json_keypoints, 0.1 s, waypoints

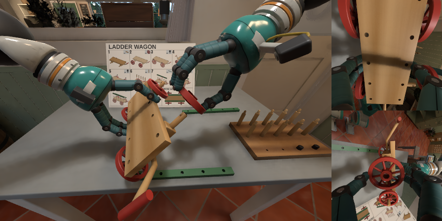R 388 -67 948, -13 70 -70, -12 69 71, 72, tips 0 -46 146, 12 42 146, -12 42 147. L 420 52 879, 14 -69 -71, 15 -69 71, 98, tips 0 59 146, 12 -56 147, -12 -56 147. Base. Head -3 36. Camera 196 -4 1050, 81 -4 -58, -5 -100 0
{"right": {"points": [404.0, -151.1, 1032.5, 393.9, -98.6, 915.8, 382.8, -35.3, 981.2], "thumb": [0.0, -46.4, 145.8], "index": [11.5, 42.4, 146.5], "middle": [-11.5, 42.3, 146.5]}, "left": {"points": [402.5, 135.1, 963.3, 428.7, 11.2, 920.3, 411.0, 92.6, 836.7], "thumb": [0.0, 59.4, 146.0], "index": [11.5, -55.6, 146.7], "middle": [-11.5, -55.7, 146.7]}, "base": [0.0, 0.0, 0.000], "head": [-0.051, 0.620]}

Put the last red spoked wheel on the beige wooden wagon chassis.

{"right": {"points": [391.3, -151.0, 1029.8, 380.2, -93.1, 918.5, 370.6, -40.3, 973.3], "thumb": [0.0, -18.2, 140.9], "index": [11.5, 17.6, 142.4], "middle": [-11.5, 18.0, 142.5]}, "left": {"points": [402.9, 135.2, 964.5, 427.8, 16.3, 916.2, 411.6, 87.7, 843.1], "thumb": [0.0, 33.7, 146.0], "index": [11.5, -34.3, 146.8], "middle": [-11.5, -34.3, 146.8]}, "base": [0.3, 0.2, 0.000], "head": [-0.053, 0.619]}
